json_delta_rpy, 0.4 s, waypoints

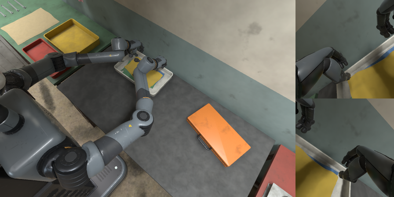R 775 -10 104, 22 -1 -98, 98 1 22, 24, tips 17 27 123, 25 67 124, 6 67 125, -13 41 66. L 774 175 108, 22 0 -98, -98 -1 -22, 25, tips 17 -26 123, 25 -67 125, 6 -67 125, -13 -40 67. Base. Camera 194 -430 977, 36 32 -88, 67 -74 0

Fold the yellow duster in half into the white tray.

{"right": {"position": {"x": -39.0, "y": -14.9, "z": 32.5}, "rotation": {"roll": -0.1, "pitch": 1.1, "yaw": 0.0}, "grip": 0.40, "thumb": {"thumb_x": 0.0, "thumb_y": -7.0, "thumb_z": 0.0}, "index": {"index_x": 0.7, "index_y": 7.1, "index_z": 0.0}, "middle": {"middle_x": 0.0, "middle_y": 5.9, "middle_z": 0.0}, "ring": {"ring_x": -0.4, "ring_y": 0.1, "ring_z": -0.6}}, "left": {"position": {"x": -38.4, "y": 9.4, "z": 29.9}, "rotation": {"roll": -0.2, "pitch": 1.2, "yaw": 0.1}, "grip": 0.40, "thumb": {"thumb_x": 0.0, "thumb_y": 5.4, "thumb_z": 0.0}, "index": {"index_x": 0.7, "index_y": -5.9, "index_z": 0.0}, "middle": {"middle_x": 0.0, "middle_y": -5.0, "middle_z": 0.0}, "ring": {"ring_x": -0.1, "ring_y": -0.1, "ring_z": 0.2}}}
